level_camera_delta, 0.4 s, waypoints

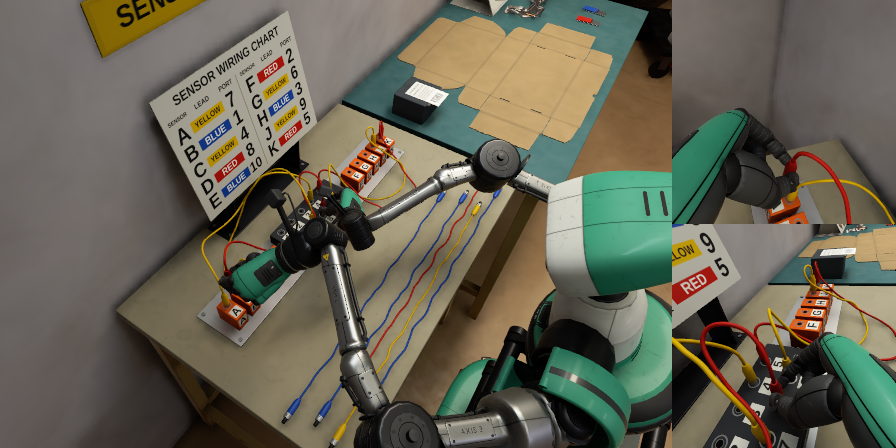R -13 882 765, -59 70 39, 51 -4 86, 0, tips 17 39 124, 17 60 125, 6 45 62, -10 43 56, -22 42 50. L -188 757 483, -57 71 42, 60 0 80, 2, tips 15 -35 124, 16 -59 125, 7 -45 63, -10 -43 55, -22 -42 50. Base. Camera 1805, 1 78 63, 100 -2 0

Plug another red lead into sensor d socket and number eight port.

R499510500500500499501t501526487i504472486m500500500r500500500l500500500 L499501500500500500498t502490497i501510497m500500500r500500500l500500500 B500500500
